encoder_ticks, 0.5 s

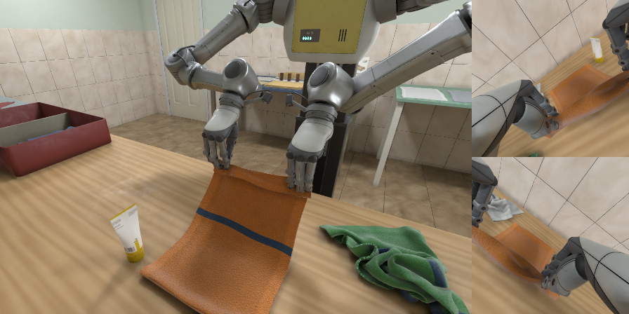R joints 43 42 -71 117 14 -81 85, 586 -113 174, 2 0 -100, 100 -1 2, 2, tips 16 36 135, 26 53 135, 8 56 137, -12 52 132. L joints 81 42 -117 116 21 -65 123, 588 82 174, 2 0 -100, -100 1 -2, 0, tips 17 -40 134, 26 -53 136, 3 -53 135, -11 -51 131. Torso joints 870. Base. Camera 1045 192 473, -77 -45 -45, -50 86 -1
2535,2526,1235,3377,2212,1121,3018,2,16,36,135,26,53,135,8,56,137,-12,52,132,2966,2522,719,3373,2292,1306,3452,0,17,-40,134,26,-53,136,3,-53,135,-11,-51,131,870,0,0,2048

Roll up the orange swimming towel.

2477,2517,1195,3385,2192,1123,3040,0,23,84,110,18,29,122,5,39,128,-12,52,132,2905,2496,697,3382,2276,1295,3476,0,22,-82,111,17,-28,122,5,-41,128,-11,-52,132,874,0,0,2048
